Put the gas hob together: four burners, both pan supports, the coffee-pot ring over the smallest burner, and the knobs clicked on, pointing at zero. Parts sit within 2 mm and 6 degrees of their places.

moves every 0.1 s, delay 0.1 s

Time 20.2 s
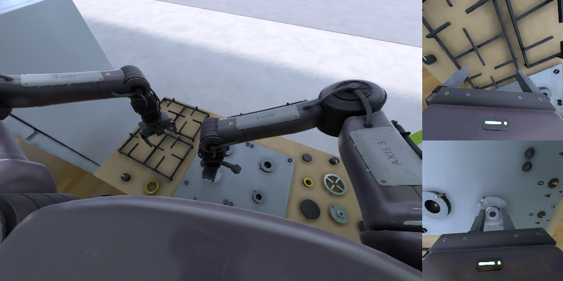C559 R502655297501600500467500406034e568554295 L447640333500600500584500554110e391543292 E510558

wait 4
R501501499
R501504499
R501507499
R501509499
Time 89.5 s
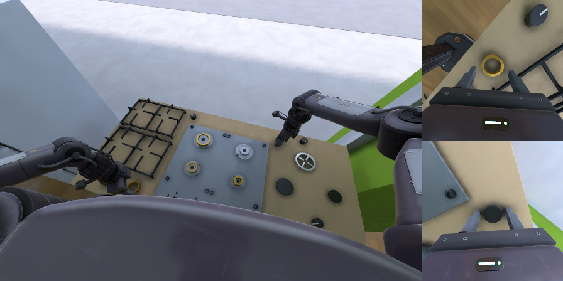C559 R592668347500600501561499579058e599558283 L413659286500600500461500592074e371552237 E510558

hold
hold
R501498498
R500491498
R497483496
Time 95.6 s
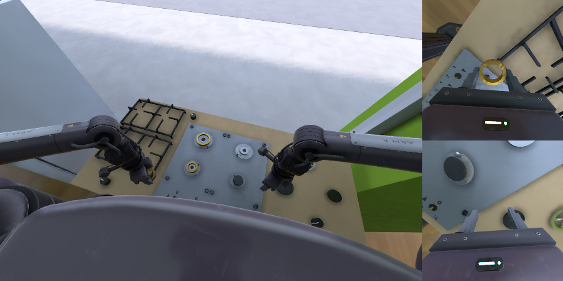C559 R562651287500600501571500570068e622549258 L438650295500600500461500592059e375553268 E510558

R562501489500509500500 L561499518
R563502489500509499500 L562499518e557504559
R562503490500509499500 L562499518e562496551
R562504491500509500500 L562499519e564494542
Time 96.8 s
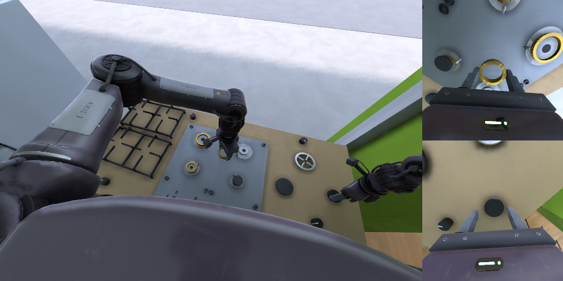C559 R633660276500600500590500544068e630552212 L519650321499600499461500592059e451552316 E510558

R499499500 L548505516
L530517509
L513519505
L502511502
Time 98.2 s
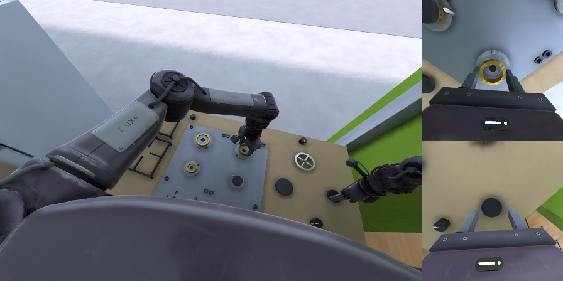C559 R634661276500600500590500544068e630552213 L541657329499600500461500592059e476557309 E510558

hold
L497498499
R498499499
hold
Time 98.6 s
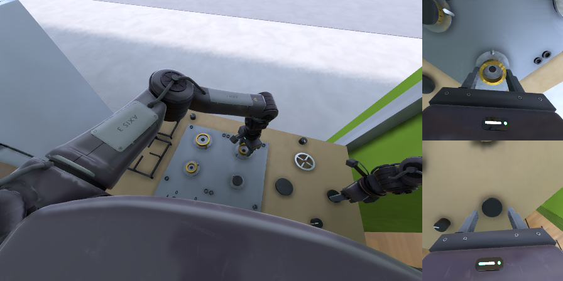C559 R634661276500600500590500544068e630552213 L540657329499600500461500592059e476557309 E510558

L499499499
R498506500 L499502499
R497513500 L499504498
R498516500 L499507498
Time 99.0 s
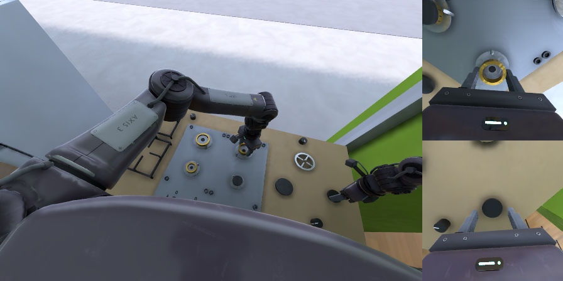C559 R634662276500600500590500544068e630552214 L540658329499600500461500592059e476558309 E510558

R499514499 L498509499
R498509498 L498507499
R499502499 L499502499
hold
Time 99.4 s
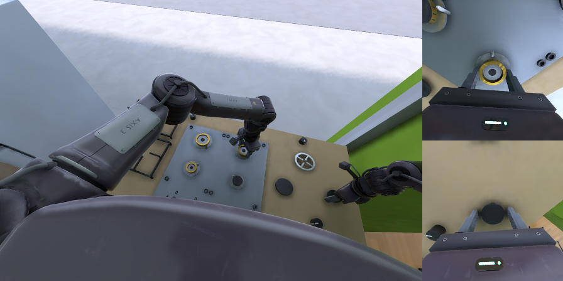C559 R633668276500600500590500544068e630552217 L540661329499600500461500592060e476560308 E510558

L498500498
hold
hold
R498499499500500500480 L499500499500500500531
hold
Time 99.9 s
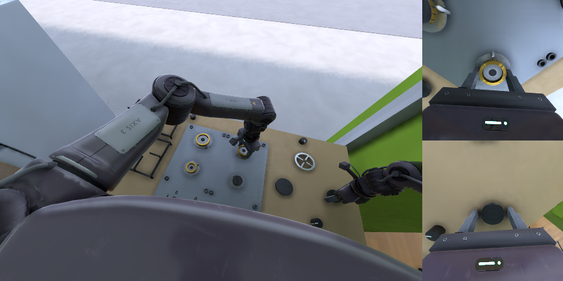C559 R633669276500600500590500544068e630552218 L540662329499600500461500592059e477560308 E510558

hold
hold
hold
L498499499
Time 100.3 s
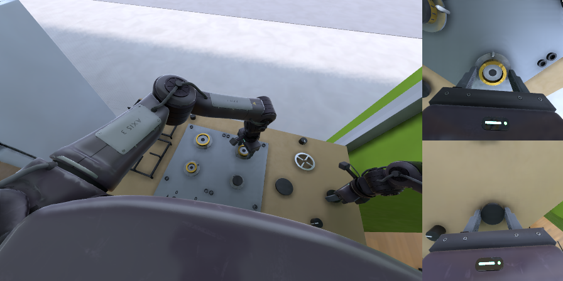C559 R633669276500600500590500544053e630552218 L541662329499600500461500592081e477560308 E510558

R499498499 L498498499
R498491499 L498491499
R495482500 L497482500
R479477503500502500500 L484476507
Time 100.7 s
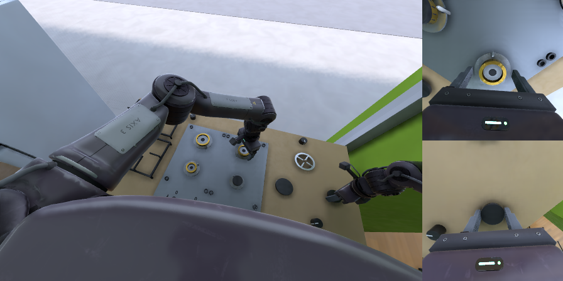C559 R633667276500600500590500544053e630552216 L540660329499600500461500592090e476559308 E510558

R460476507500504500500 L467474515e471481513
R446480510500505500500 L453479522500501500500e462480513
R440484511500505500500 L446486526500502500500e459485511
R438488511500506500500 L445490527500502500500e459488508
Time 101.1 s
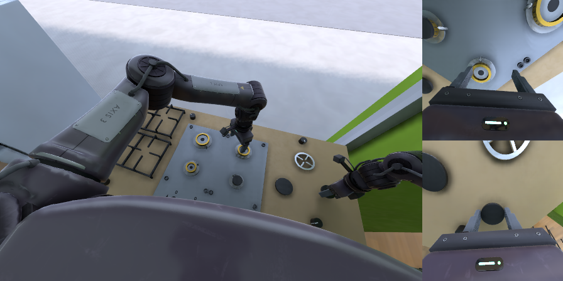C559 R618658280500600501592500539053e630552216 L528650335499600500461500592090e463551314 E510558

R438492511500508500500 L445493528500502500500e460491505
R438494510500509501500e497503545 L444495527500502500500e462493503
R438494511500510501500 L444495527500502500500e464492500
R437496510500510501500 L444496527500502500500
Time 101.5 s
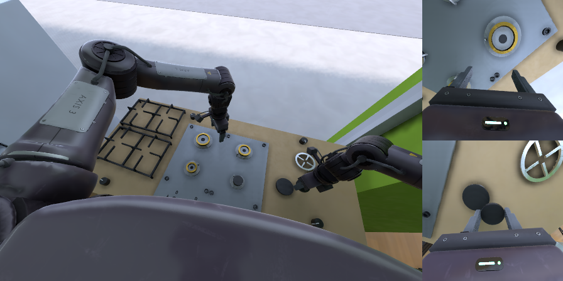C559 R591654285500600501596500529053e630551231 L504647348500600500464500593090e444546316 E510558

R437497512500509500500 L443498528500502500500
R437498511500509500500 L443499528
R437498512500509500500 L445499527500501500500
R437499511500509500500 L450501524500502500500e487499497
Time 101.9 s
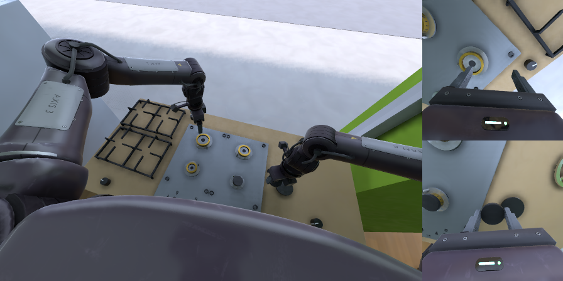C559 R564654290500600500599500515053e622554256 L480647360500600500467500594090e430545314 E510558

R437499510500510501500e455507553 L457502520e493500499
R438499510500510501500e447497550 L469502514
R438498511501509500500e444497544 L480503509
R438498511501509500500e441501536 L490502504
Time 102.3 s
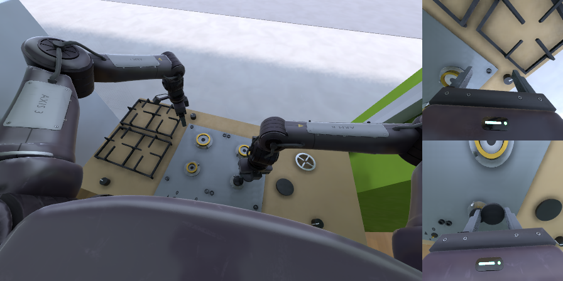C559 R536653295500600500600500500053e603556280 L461647369500600500469501595090e425544313 E510558

R438499510500509501500e440498529
R439499511500509501500e440500522 L501499498
R439500511500508500500e442506515
R439501510501507500500e441510509
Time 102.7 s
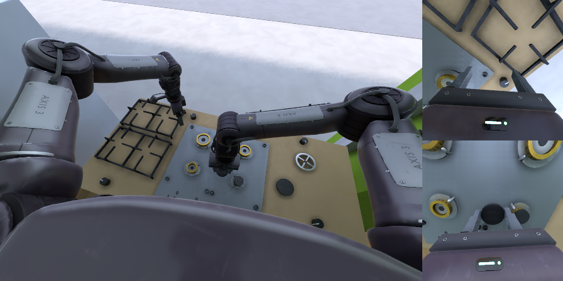C559 R509653300500600500599500486053e577556293 L459648371500600500469500595090e425544312 E510558

R440501510501506501500e441507504
R450502508500504501500
R462503506500503501500
R480503503
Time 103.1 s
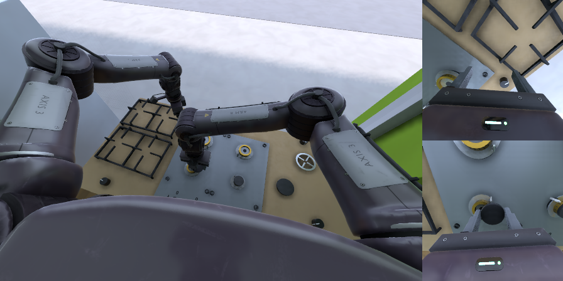C559 R484654305500600500597500477053e552559295 L459648371500600500469500595090e425545312 E510558

R495501500
R502500499
hold
hold
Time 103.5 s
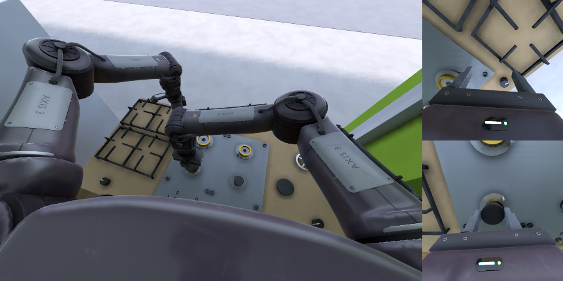C559 R478655306499600500597501476053e546560295 L459648371500600500469500595090e425544313 E510558

hold
hold
hold
R502499499 L502498498
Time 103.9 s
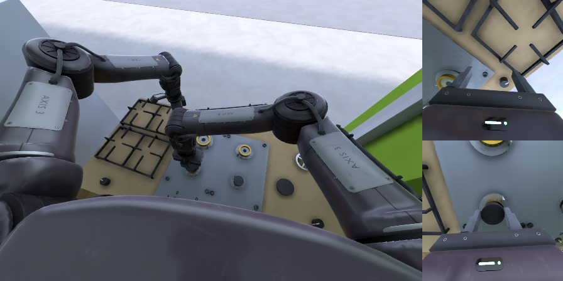C559 R478655306499600500597501476053e546560295 L459648371500600500469500595090e425545313 E510558

R503500498 L503498498
L503499498
R502499499
hold
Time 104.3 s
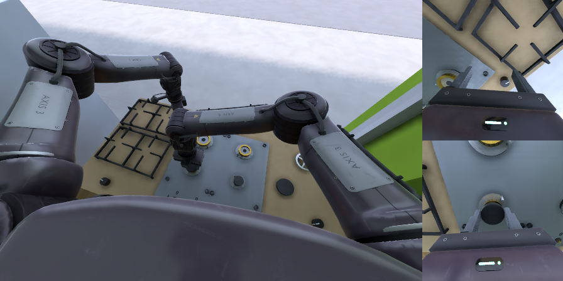C559 R479655306499600500597501476053e547560295 L460648371500600500469500595090e425544313 E510558

hold
R501501499501500499500
R501504499
R501507499501500500500
